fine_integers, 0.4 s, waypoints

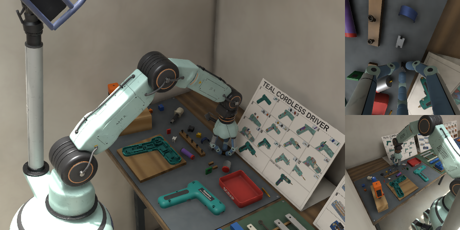R 563 18 26, 1 1 -100, 97 -26 0, 18, tips 0 -17 147, 15 9 147, -15 9 147. Base. Camera -339 -1124 1263, 41 69 -59, 86 -51 0
56280,1841,2646,-24859,-19109,-202,1814,0,-1688,14679,1483,858,14673,-1491,856,14674,0,0,0

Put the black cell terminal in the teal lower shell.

56282,1842,2346,-24852,-19125,-224,1596,0,-1336,14678,1196,669,14679,-1203,667,14681,-7,-8,0
